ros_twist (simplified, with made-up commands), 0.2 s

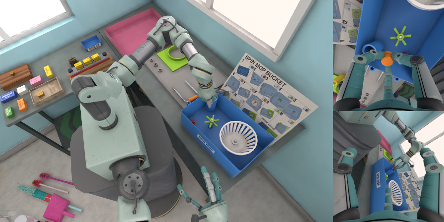R 263 -251 291, -1 100 -7, 93 4 38, 142, tips 0 -82 147, 71 41 147, -71 41 147. L 472 88 192, 22 -6 -97, -32 -95 -2, 20, tips 0 15 146, 16 -10 146, -17 -10 145. Base. Camera 161 -353 984, 10 50 -86, 95 -31 -8

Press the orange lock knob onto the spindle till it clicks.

right_twist: {linear: {x: 0.000, y: 0.000, z: 0.000}, angular: {x: 0.00, y: 0.00, z: 0.00}}
right_gripper: {position: 0.142}
right_thumb: {thumb_x: 0.000, thumb_y: 0.000, thumb_z: 0.000}
right_index: {index_x: 0.000, index_y: 0.000, index_z: 0.000}
right_middle: {middle_x: 0.000, middle_y: 0.000, middle_z: 0.000}
left_twist: {linear: {x: 0.065, y: -0.219, z: -0.010}, angular: {x: -0.01, y: 0.22, z: -0.02}}
left_gripper: {position: 0.020}
left_thumb: {thumb_x: 0.000, thumb_y: 0.000, thumb_z: 0.000}
left_index: {index_x: 0.000, index_y: 0.000, index_z: 0.000}
left_middle: {middle_x: 0.000, middle_y: 0.000, middle_z: 0.000}
cmd_vel: {linear: {x: 0.000, y: 0.000}, angular: {z: 0.00}}
